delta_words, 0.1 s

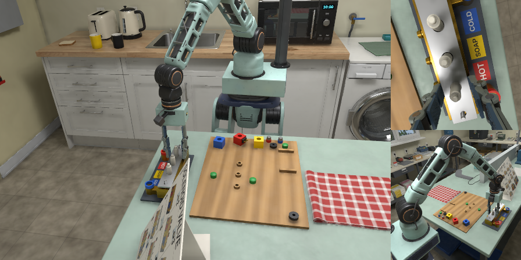R -101 635 919, 0 100 -1, -98 0 18, 44. Base. Camera 709, -3 51 86, 100 5 0

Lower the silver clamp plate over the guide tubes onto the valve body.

R down 2 open 15 B500500500
